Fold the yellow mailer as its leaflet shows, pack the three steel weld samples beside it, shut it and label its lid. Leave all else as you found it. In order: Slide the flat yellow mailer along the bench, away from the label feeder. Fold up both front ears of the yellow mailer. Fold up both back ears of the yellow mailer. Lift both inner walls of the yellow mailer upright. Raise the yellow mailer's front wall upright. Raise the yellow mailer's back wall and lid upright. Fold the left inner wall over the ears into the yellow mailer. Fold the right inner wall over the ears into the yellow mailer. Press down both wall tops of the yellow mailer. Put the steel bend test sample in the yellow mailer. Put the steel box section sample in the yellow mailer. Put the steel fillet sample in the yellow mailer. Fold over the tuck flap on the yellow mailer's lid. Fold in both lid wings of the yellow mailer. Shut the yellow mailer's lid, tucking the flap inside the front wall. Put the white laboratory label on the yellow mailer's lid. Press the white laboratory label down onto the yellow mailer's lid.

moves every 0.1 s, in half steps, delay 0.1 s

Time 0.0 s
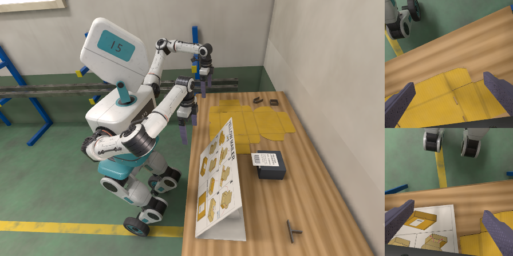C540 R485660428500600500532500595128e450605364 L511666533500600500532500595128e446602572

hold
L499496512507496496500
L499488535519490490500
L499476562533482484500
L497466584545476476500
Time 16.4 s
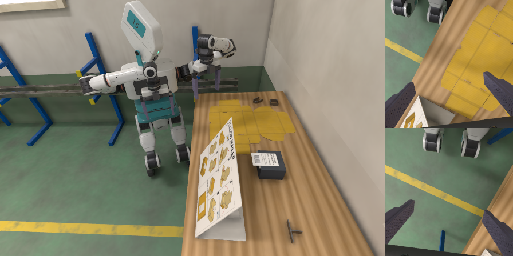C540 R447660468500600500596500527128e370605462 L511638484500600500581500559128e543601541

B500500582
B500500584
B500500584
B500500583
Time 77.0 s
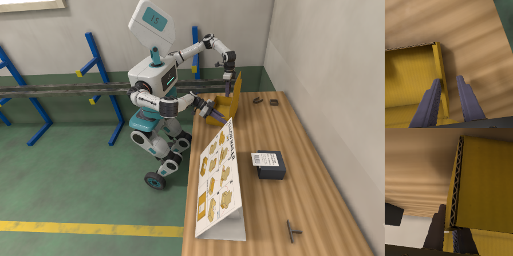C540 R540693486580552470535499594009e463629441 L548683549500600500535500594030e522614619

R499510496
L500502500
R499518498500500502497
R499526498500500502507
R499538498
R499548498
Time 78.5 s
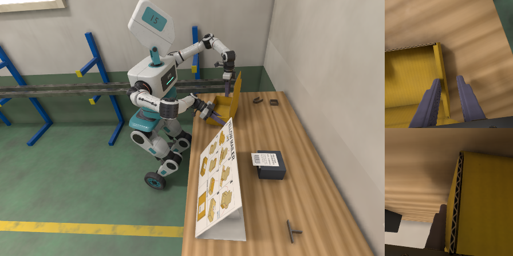C540 R540697486578555471535499594009e463631441 L547683549500600500535500594030e522614619

R502528492
hold
R504520491
R504494491
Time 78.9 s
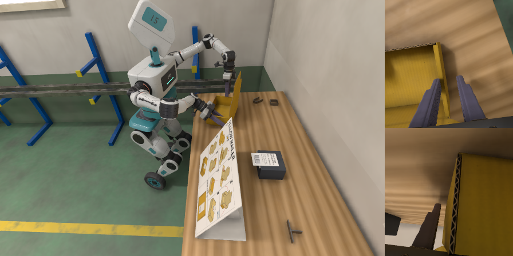C540 R540698487577557472535499594030e463631441 L547683549500600500535500594030e522614619

R502464490494502492500
R493436496501502511500e481478487
R476428506514502541500e470478478
R467436510523500557500e478476488
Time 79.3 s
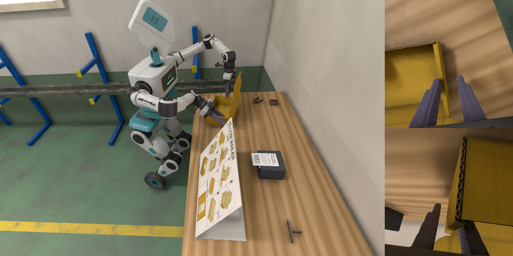C540 R539692486575560471536500593030e461628439 L548683549500600500535500594030e522614619

R462446511525498564500
R461462509527500566500
R462480505529500567500
R464504503526498562500e523496522
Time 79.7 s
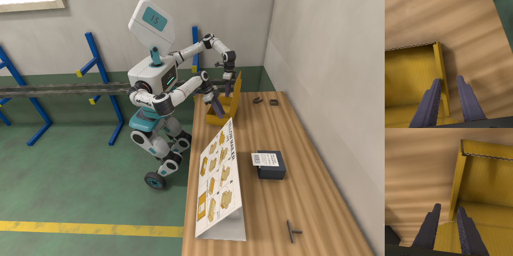C540 R531680487538591484536501593030e459622439 L547683549500600500535500594030e522614619

R470524503522498553500e527508523
R481530501515500533500 L500510500
R492532500505502514500 L500524500
R498526500 L500528500
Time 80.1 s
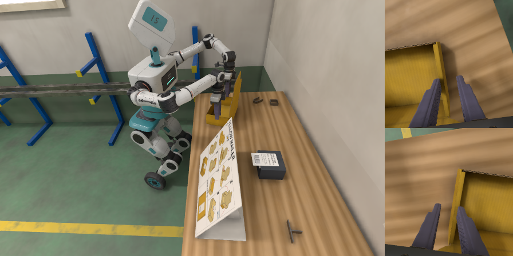C540 R525684488501600500535499594030e464624443 L548684549500600500535500594030e522614619

R500530498 L500528502
R499532498 L500530502
R499534498
hold
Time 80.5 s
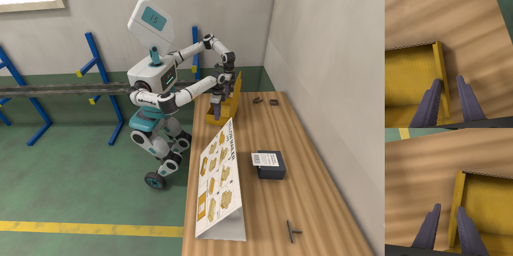C540 R524684488502600501536498593030e464625443 L547685548501600499535501594030e522615619

hold
hold
R499530498 L501526504
R499512498 L501504504e496492499
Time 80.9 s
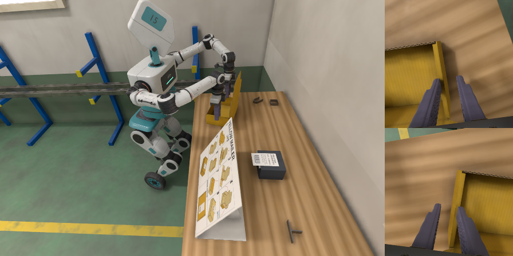C540 R524685488502600501535498593030e464625443 L547685548501600498535501594030e522615619

R499488498 L505480514504494501538e491480504
R499448498 L517470554502478500500
R500414500 L529472596500460500500
R501428502 L538490619500452500500
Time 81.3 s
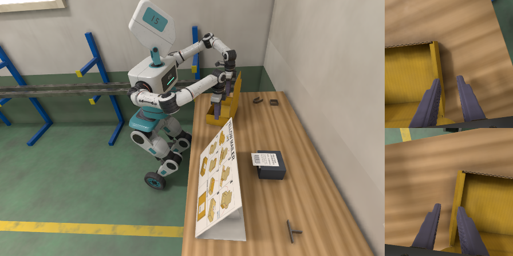C540 R524680487500600501536499593030e464623444 L549681553500600500529500596030e520613623

R502460500 L542504622502450500500
R500484498 L542510622502448500500e472512578
L540508621502448500500e470510569
R500500500 L542506622502450500500e472516561
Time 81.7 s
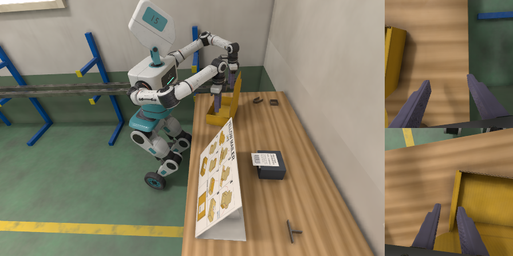C540 R524669488500600500536500593030e464618446 L558681579500600500491500600068e515615642

L542508622502450500500e471520557
L542510622500450498500e473520551
L540510621502448499500e475518541
L540508621502448500500e480516532
